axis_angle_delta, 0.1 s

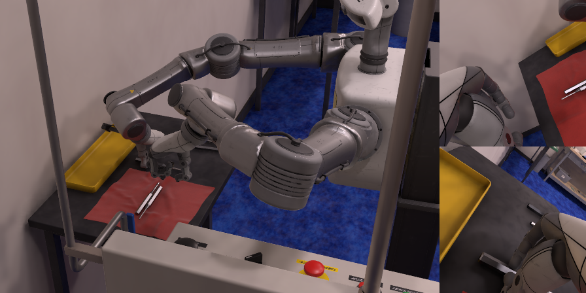R 660 -16 6, 0 0 -100, -22 -98 0, 0, tips 18 40 122, 19 62 123, 7 47 74, -11 44 66. L 472 320 214, 0 0 -100, -100 -8 0, 10, tips 17 -32 122, 18 -70 124, 7 -47 80, -11 -43 71. Base. Camera 49 1444 1067, 22 -81 -54, -96 -26 1

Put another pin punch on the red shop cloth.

right position: 0.1 0.0 0.5; thumb: 0.1 0.5 -0.2; index: 0.0 -0.4 -0.2; middle: 0.0 0.0 0.0; ring: 0.0 0.0 0.0
left position: 0.0 0.0 0.0; thumb: 0.0 0.0 0.0; index: 0.0 0.0 0.0; middle: 0.0 0.0 -0.1; ring: 0.0 0.0 -0.1
